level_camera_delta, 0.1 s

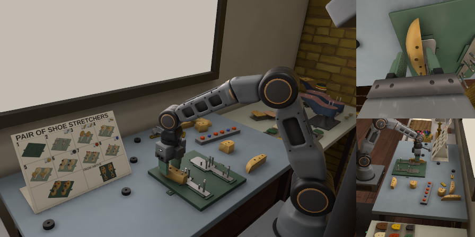R 1 546 834, 0 100 0, 70 0 71, 46. Base. Camera 600, 2 40 92, 100 -5 0

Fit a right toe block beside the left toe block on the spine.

R504468501500497500509 B500500500
